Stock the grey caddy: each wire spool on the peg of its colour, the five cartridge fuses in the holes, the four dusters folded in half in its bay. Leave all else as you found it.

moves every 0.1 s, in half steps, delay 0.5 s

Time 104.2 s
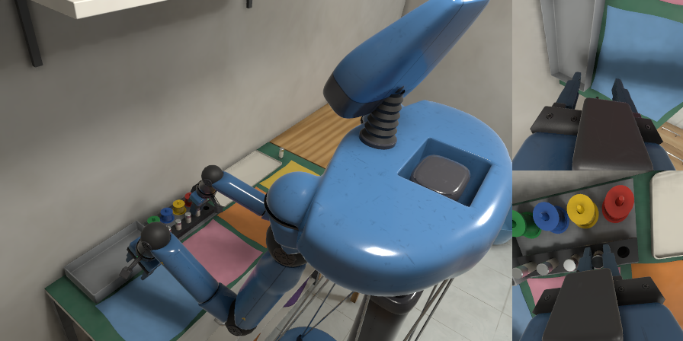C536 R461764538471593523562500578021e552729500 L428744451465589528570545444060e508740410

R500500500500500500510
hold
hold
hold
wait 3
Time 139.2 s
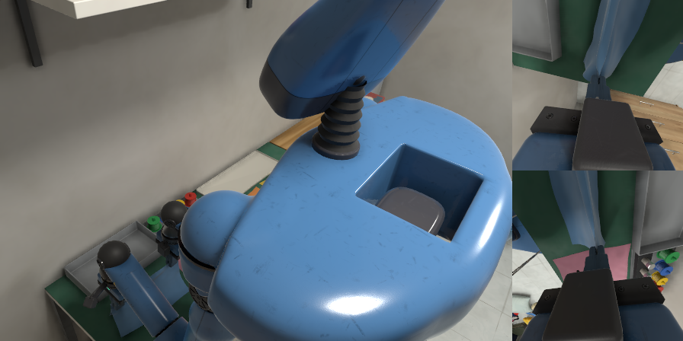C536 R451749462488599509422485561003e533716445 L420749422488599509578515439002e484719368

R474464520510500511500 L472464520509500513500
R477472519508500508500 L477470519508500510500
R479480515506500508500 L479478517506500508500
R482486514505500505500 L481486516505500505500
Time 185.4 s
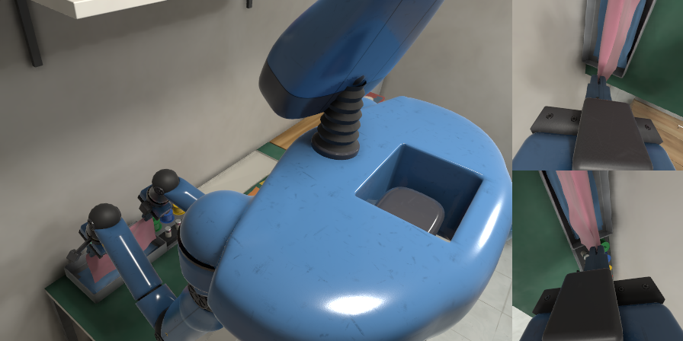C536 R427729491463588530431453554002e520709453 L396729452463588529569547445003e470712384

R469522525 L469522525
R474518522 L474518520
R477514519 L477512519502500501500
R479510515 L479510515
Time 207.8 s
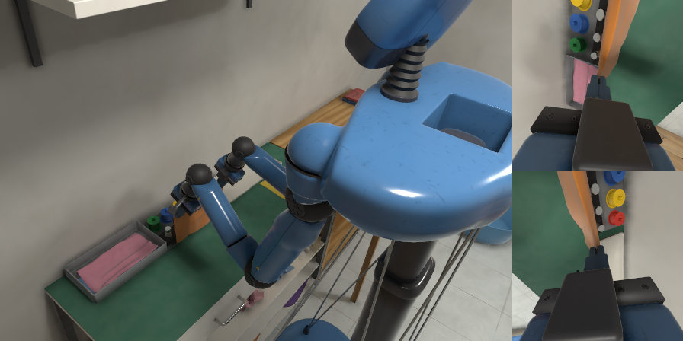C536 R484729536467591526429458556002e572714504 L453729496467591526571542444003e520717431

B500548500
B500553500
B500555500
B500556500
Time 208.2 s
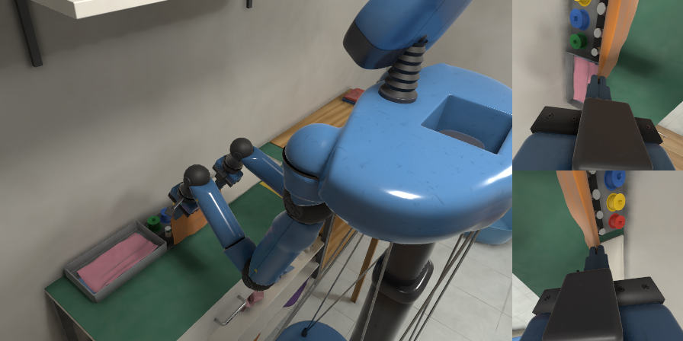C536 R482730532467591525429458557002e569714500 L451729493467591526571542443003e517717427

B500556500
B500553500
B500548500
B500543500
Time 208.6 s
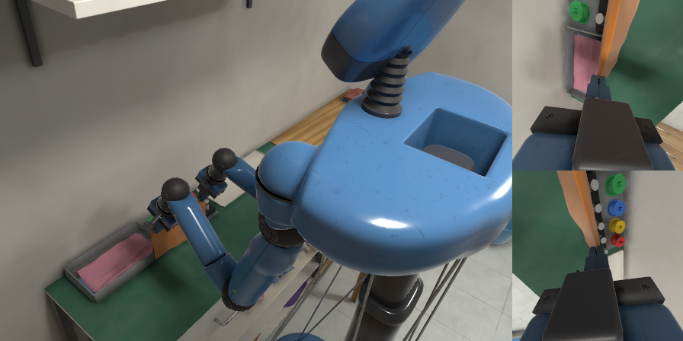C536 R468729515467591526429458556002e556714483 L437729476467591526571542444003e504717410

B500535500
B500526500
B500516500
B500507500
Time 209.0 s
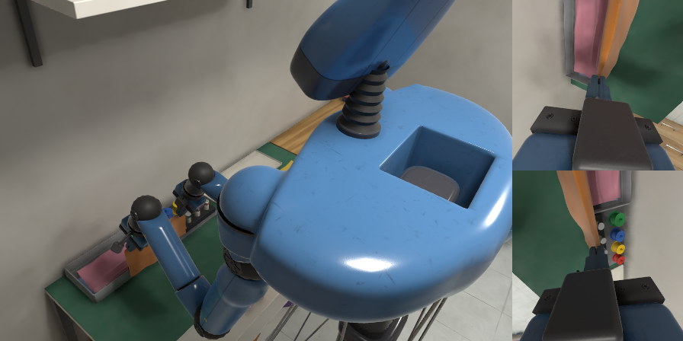C536 R453729496467591526429458556002e541714464 L422730456467591526571542444003e489717391

hold
hold
hold
hold
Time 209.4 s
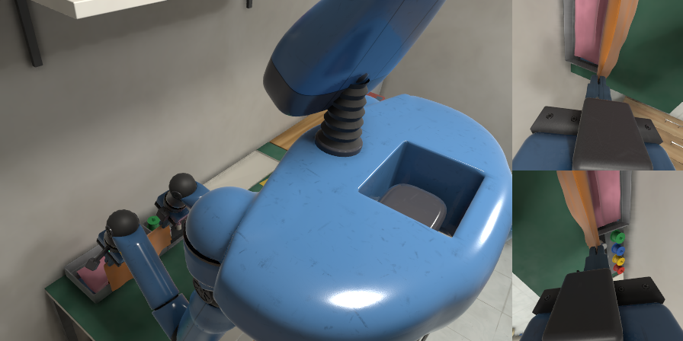C536 R443729483467591526429458556002e531714452 L411730444467591527571542444003e479717379

hold
hold
hold
hold
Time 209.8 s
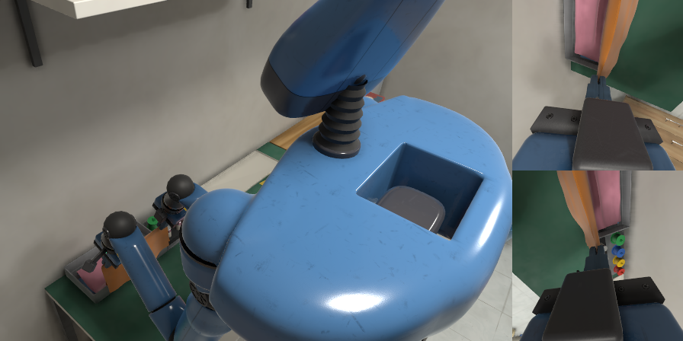C536 R442730482467591526429458556002e530714450 L411729443467591526571542444003e478717377

R492496508 L492496508
R480494513501500502500 L480494513501500502500
R470494519503500503500 L470494519503500503500
R465494524505500505500 L465494524503500503500
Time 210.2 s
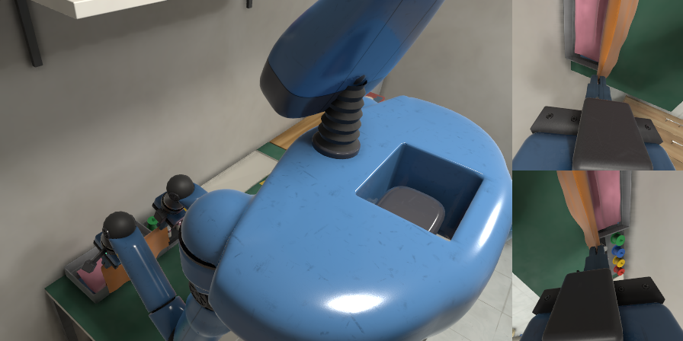C536 R442729482467591526429458556002e530714450 L411730442467591526571542444003e478717377

R462492527 L462492527503500505500
R461494529503500505500 L461492529503500505500
R459494531505500505500 L461494531503500505500
R459496531505500505500 L461496531503500505500
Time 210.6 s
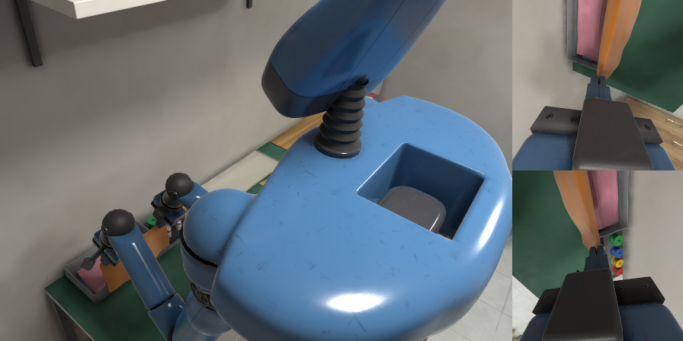C536 R440729484467591526429458556002e528713451 L409729444466590527571543444003e476716379

R461502531503500505500 L459504529505500505500
R461510531503500505500 L459510531505500505500
R459518531505500505500 L458518533505500505500
R459522531505500505500 L460522533
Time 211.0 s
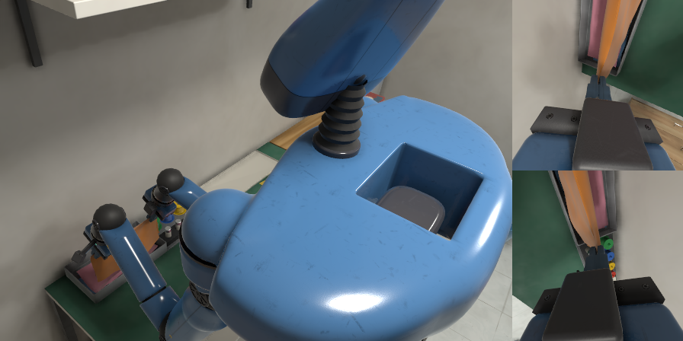C536 R431728489464589528430454555002e522710454 L400727450464589529570546445003e471713383

R463524530503500505500 L464524528503500503500
R469522525 L467522524
R474516520501500502500 L474518520501500502500
R479512517 L479512517
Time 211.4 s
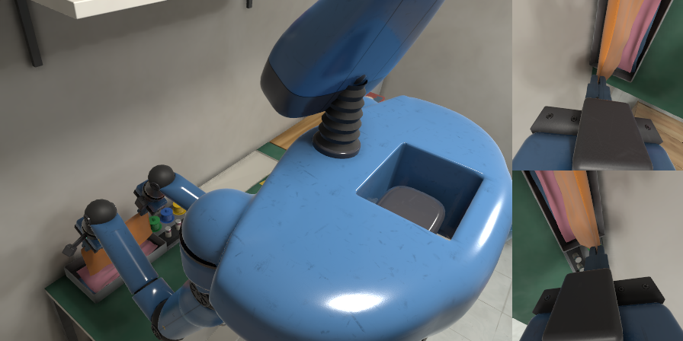C536 R422729496461587531432451554002e517706457 L391728457461587531568550446003e466710388

R482510514 L482510514
R484508512 L484508512
R484508512 L485508511
R487508511 L487508509
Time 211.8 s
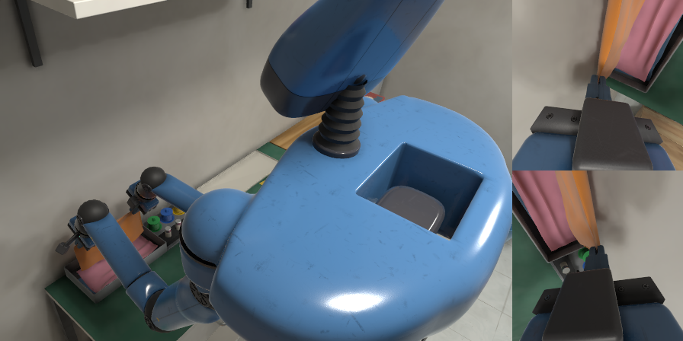C536 R414734503459585532433448553002e512703459 L383734464459585533567552447003e462707391

R492508506 L490508508
R495508503 L495510505
R498512501 L499512502
R500514500 L502512499
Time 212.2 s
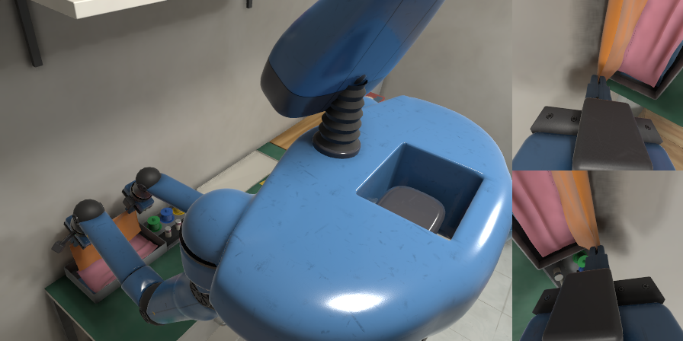C536 R409737507458585533434447553002e508699462 L378737468459585533567553447003e459704394

R502514499 L503514497
R505514497 L503514497
R505514495 L505514497
R505514495 L507514496
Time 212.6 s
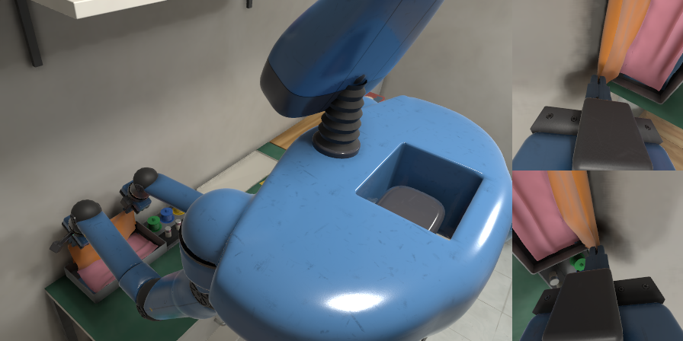C536 R407739508459585533434447553002e507698462 L376739469459585533567553447003e458703395

R510516492499500498500 L510516492499500498500
R513516491497500497500 L513516491497500497500
R513516489497500497500 L513516489497500497500
R516518488497500495500 L516516488497500495500
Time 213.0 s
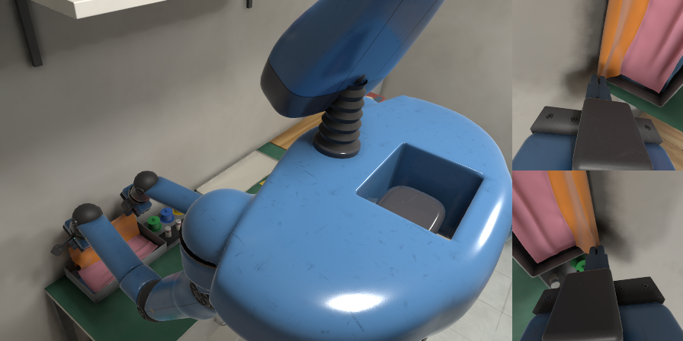C536 R408742508458585533434447553002e508698462 L377742469459585533567553447003e458704394

R516518488497500495500 L516518488495500495500
R516516488495500495500 L516518488495500495500
R516518488495500495500 L516518488495500495500
R516518488495500495500 L516518488495500495500
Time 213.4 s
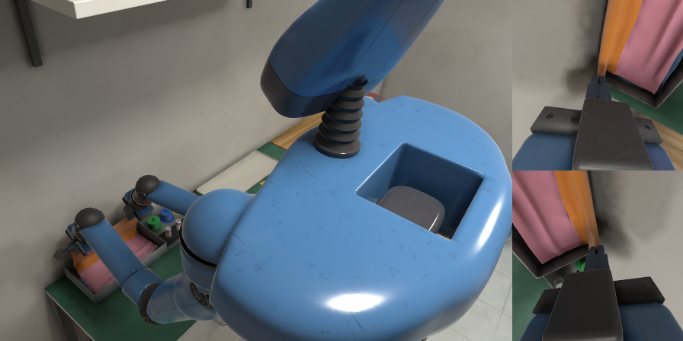C536 R410746506460586532433449554002e509700461 L379745467460586532567551447003e460704394

R516520488496500493500 L516520488496500493500
R518520486496498493500 L516520486496500493500
R518520486494500492500 L516520486494500492500
R518518486494500492500 L518518486494500492500
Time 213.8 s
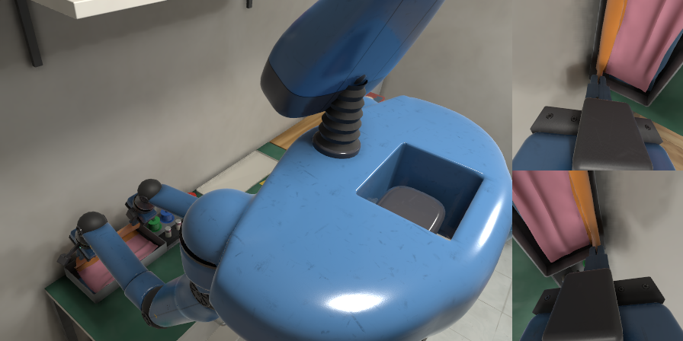C536 R413750504463588529431453555002e510701460 L382750465463588529569547445003e461706392

R516518488494500492500 L518516488494500492500
R516518488494500492500 L518518488494500492500
R516516488494500492500 L516518488494500492500
R516518488494500492500 L514518487494500492500
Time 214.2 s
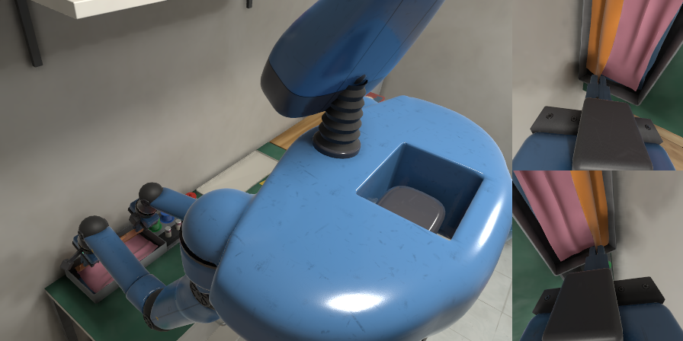C536 R416754501467591526429458556002e512702460 L385754462467591526571542444003e462707391

R513518489492500492500 L513518489494500492500
R513516489492500492500 L513516489494500492500
R513514491494500490500 L513514489492500492500
R515514491494500490500 L513514489492500492500
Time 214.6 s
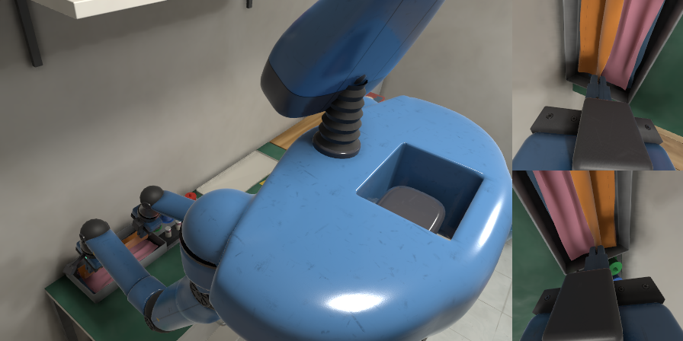C536 R420758498473594522427465558002e512702460 L389758459473594522573535442003e463707391

R513512491494500492500 L513512491494500492500
R513512491494500492500 L512512493496500493500
R511510490494500492500 L510510492496500493500
R510508492495500495500 L511508490494500492500
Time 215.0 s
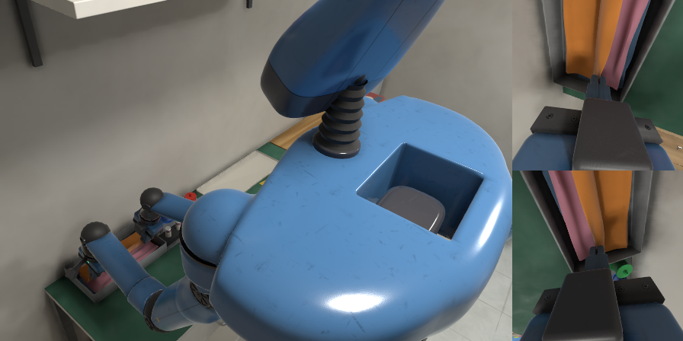C536 R424763495479597516424474560002e511702460 L393763456479596517576526440003e462707391

R508506494495500495500 L508506492495500495500
R507504496 L507504496497500497500
R505502497499500498500 L503502497499500498500
hold
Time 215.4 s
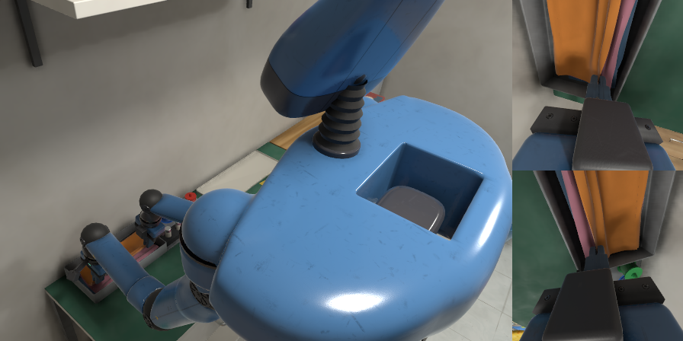C536 R426765494485598512423481561002e510701460 L395765454485598513577520439003e462706392

hold
hold
hold
hold
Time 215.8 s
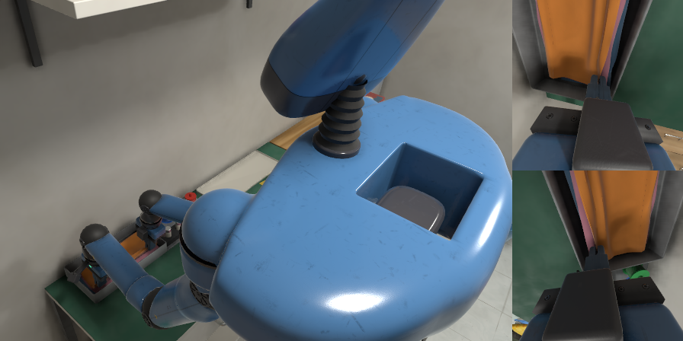C536 R428767492489599509422485561002e510700461 L397767453489599509577515438003e461706392

R498498499
hold
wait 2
R500500500500500500513 L500500500500500500512
hold
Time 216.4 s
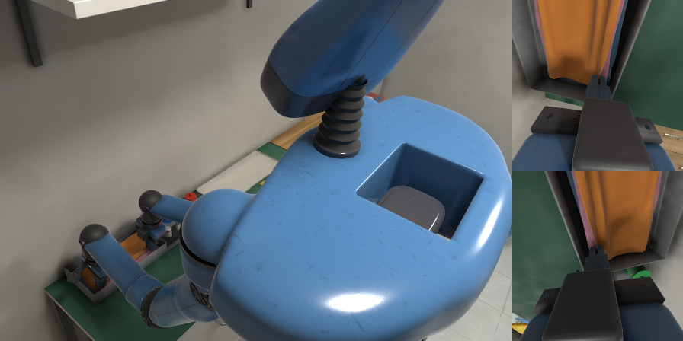C536 R428767492489599509422486561002e509700461 L397767453489599509578514438003e461706392

hold
L501498498
hold
hold
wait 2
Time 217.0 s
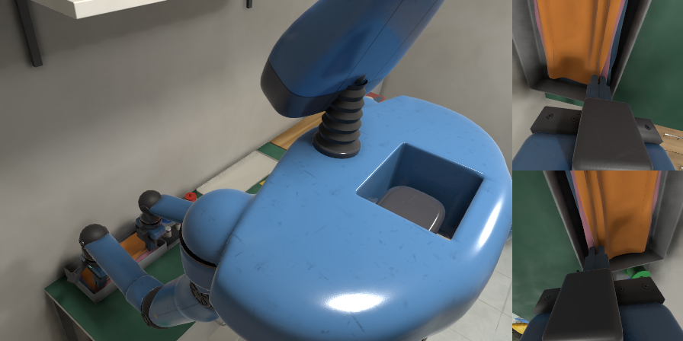C536 R428767492489599509422486561010e509700461 L397767453489599509578514438005e461706392

R502484499 L500484500
R502468499 L502470499
R503460497 L505460497
R507458496500500500506 L507458496500500500507
R518456494501500502500 L518456494501500502500
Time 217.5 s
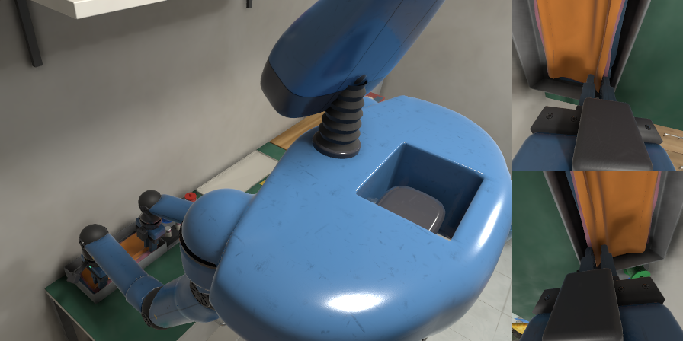C536 R428767492489599509422486561015e509700461 L397767453489599509578514438015e461706392

R533458492503500505515 L533458492503500505515
R548464490505500505500 L546464491503500505500
R558474492503500503519 L556472492503500505505
R560486501501500502500 L560486501
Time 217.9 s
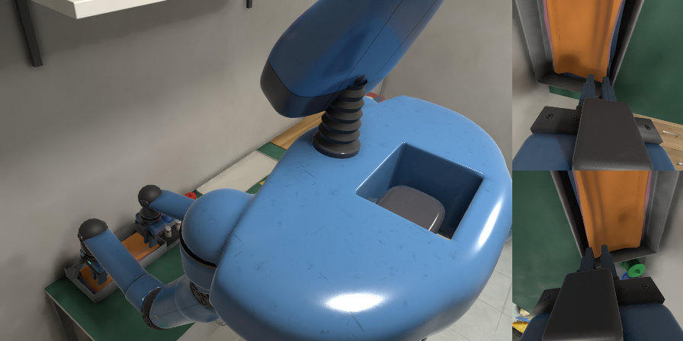C536 R428760492489599509422486561015e510701461 L397760452489599509577514438015e461706392

R561496512500500500523 L561496512500500500504
R566502524 L566502524
R572504533501500498503 L572502533501500498504
R579504539 L579502539499500498500
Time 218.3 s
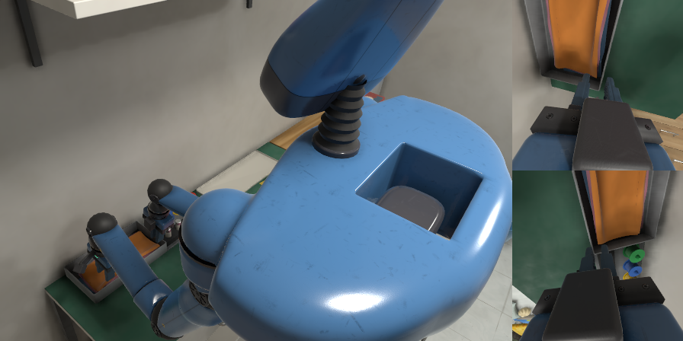C536 R438751490485598511423481561016e521708457 L407751450485598512577519439035e469711387

R581502544499500498504 L581502544499500498503
R584502549 L584502549
R584502551 L584502551
R580502550499502498500 L580502550499500498500
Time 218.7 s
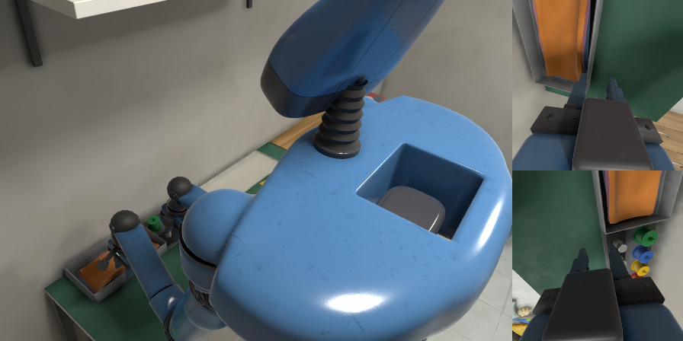C536 R451751493485598512423481561042e529713456 L420751454485598512577519439043e475713386

R576502551499502498504 L574502548499500498504
R566502546 L566500546
R558504540499500498500 L559502542
R545502534 L547500535501500498500
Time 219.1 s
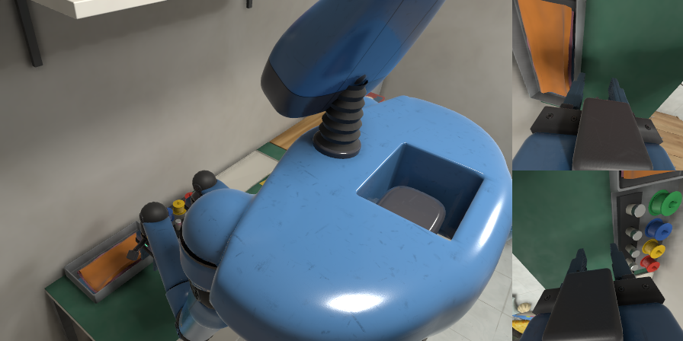C536 R471751505486598511423482561046e543717456 L440751465486598511577518439046e482714389

R535500526 L533500525
R519500513 L517500513
hold
L500500500
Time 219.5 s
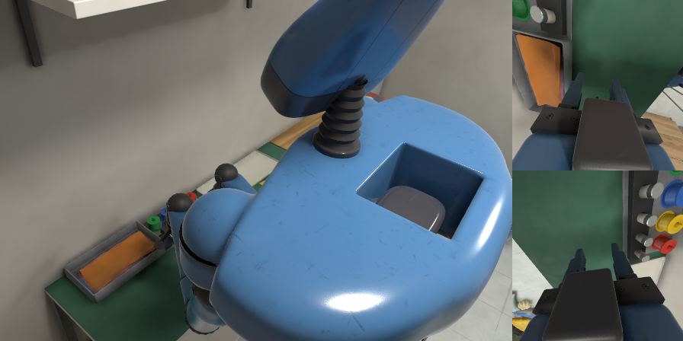C536 R485752514486599510423483561050e548718456 L454752475487599510577517439050e485712394

hold
hold
B500497500
B500492500
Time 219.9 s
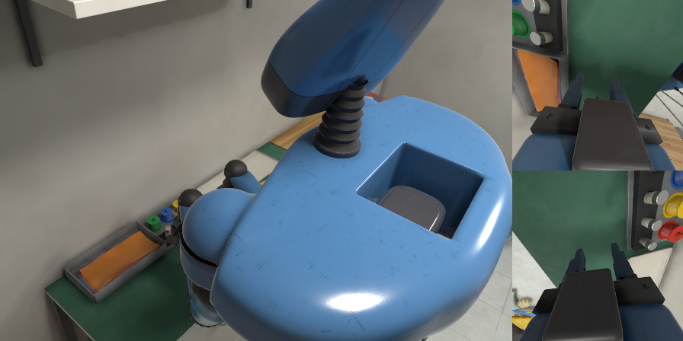C536 R491752519487599509423484562050e550718457 L460752479487599510578516439050e487711397

L502500501498500499500 B500486500
B500480500
B500474500
B500469500
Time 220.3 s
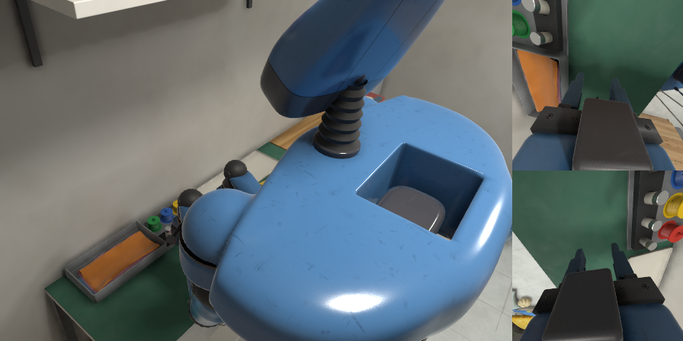C536 R491752518487599510423484562050e550718457 L460752479488599510578516439050e487711397

B500465500
B500460500
B500456500
B500452500
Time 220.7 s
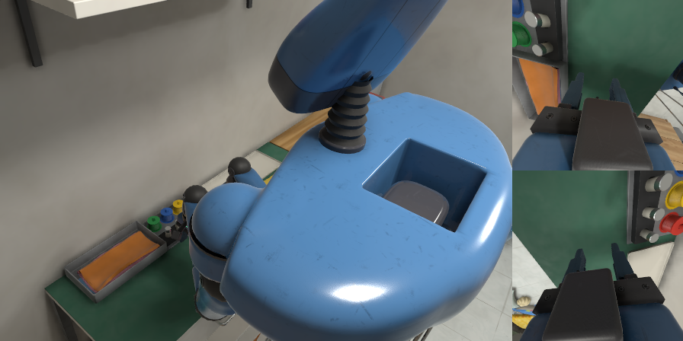C536 R496752525487599510423484561050e555718464 L465752486488599510578516439050e492711405

B500449500
B500446500
B500444499
B500442499
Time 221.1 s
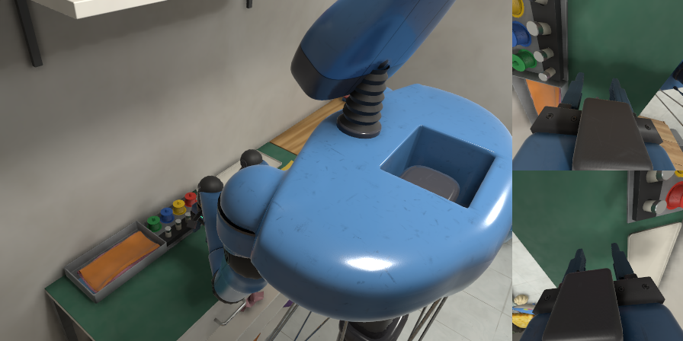C536 R505752537488599510423484562050e563718474 L474752497488599510578515439050e500711414

L500498500 B500440500
B500440500
B500440500
B500441500
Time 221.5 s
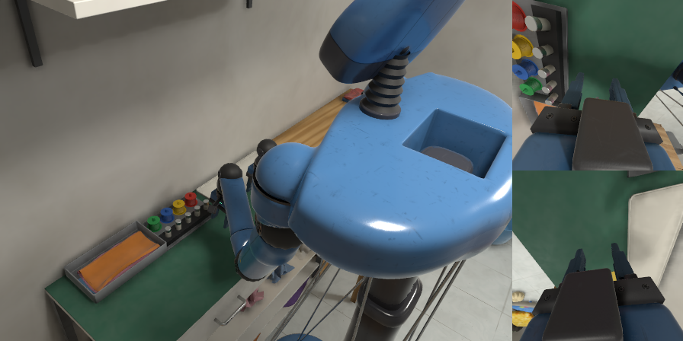C536 R520752555487599510423484562050e577718491 L489752516488599510578515439050e514711432

B500442500
B500443500
B500445500
B500448500
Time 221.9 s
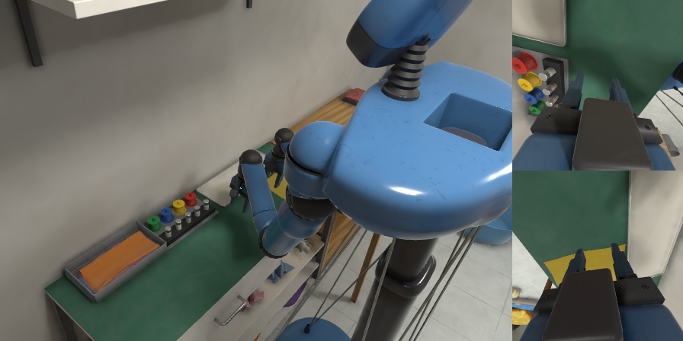C536 R537752576487599510423484562050e594718512 L506752537488599510577515439050e530711453

B500451500
B500455500
B500460499
B500464499
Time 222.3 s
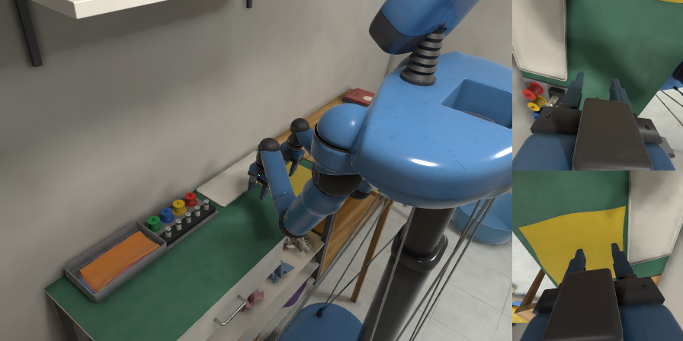C536 R553752596487599510423484562050e610718532 L522752557488599510577516439050e546711473

B500469500
B500474500
B500479500
B500485500
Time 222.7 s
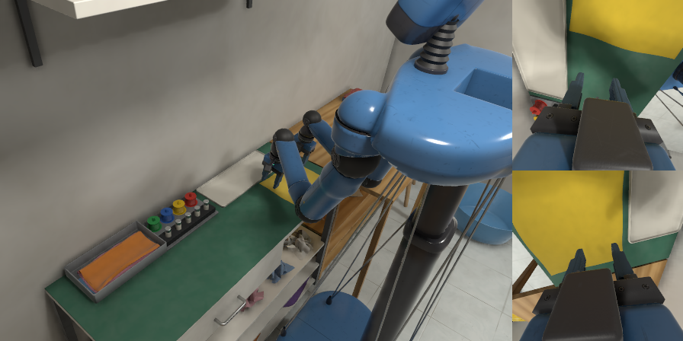C536 R566752613487599509423484562050e623718549 L535752574488599509577516439050e560711490

B500491500
hold
hold
hold
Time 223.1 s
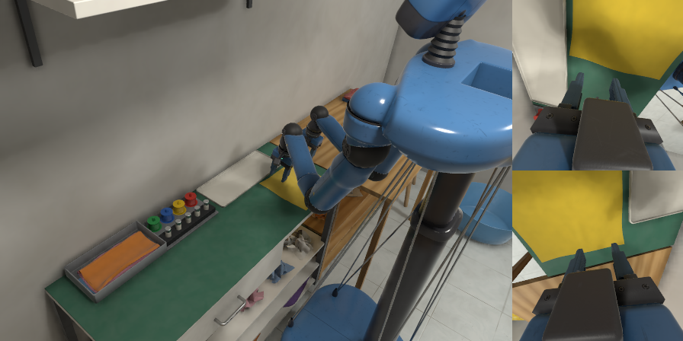C536 R574752623487599509423484562050e632718560 L543752584488599509577516439050e569711502

hold
hold
hold
R510520492495500495500 L510520494495500495500
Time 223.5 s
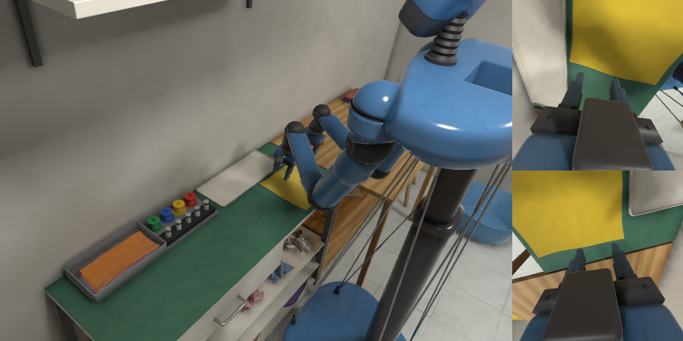C536 R576752626487599509423484562050e635718564 L545752587488599509577516439050e572711505

R521540485491500487500 L516542486490500489500
R523550483491498487500 L519552484491500487500
R521552485492498490500 L518552488492500490500
R515546489494500492500 L512544493494500492500
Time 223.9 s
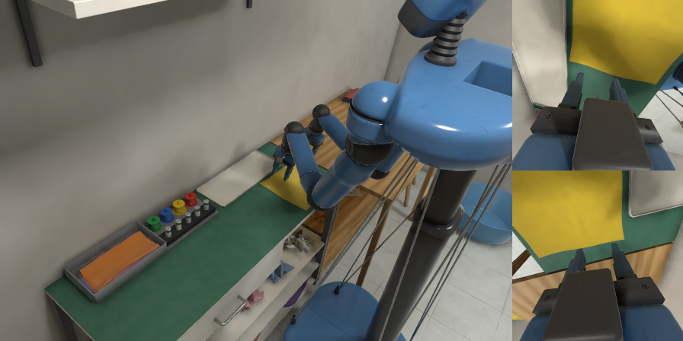C536 R576752625487599510423484562050e635718564 L545752586488599510577516439050e571711505

R508536494495500495500 L507536496495500495500
R505530497497500495500 L503530497
R503528497 L503528497499500498500
R501524498 L503524497
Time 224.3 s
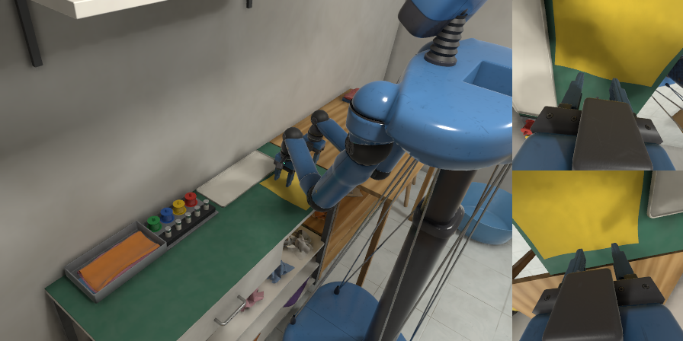C536 R580761622495600504422494562050e636719563 L548761584495600504578506438050e571711505

R502520499 L501520498
R502514499500500500500 L501516498
R501510498 L501510498
R500508500 L500508500
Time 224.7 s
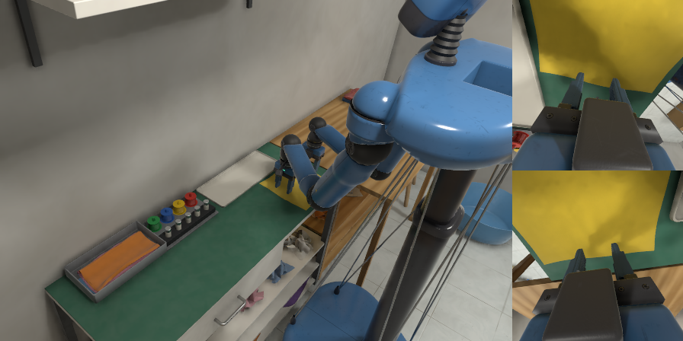C536 R582770621499600500422499562050e636719562 L550770583499600500578501438050e571710505

R500506500 L500506500
R500506500 L500504500
L500506500
hold
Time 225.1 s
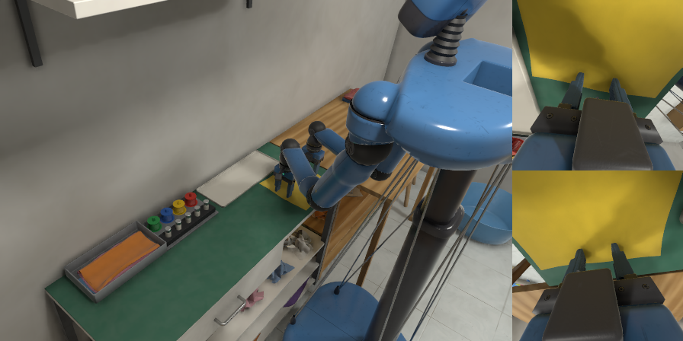C536 R582774621500600500422500562050e637719562 L550773582499600500578501438050e571710505

hold
R500506500498500499490 L500506500501500498490
R500506500500500500490 L500506500501500498490
R500506500500500500490 L500506500500500500490
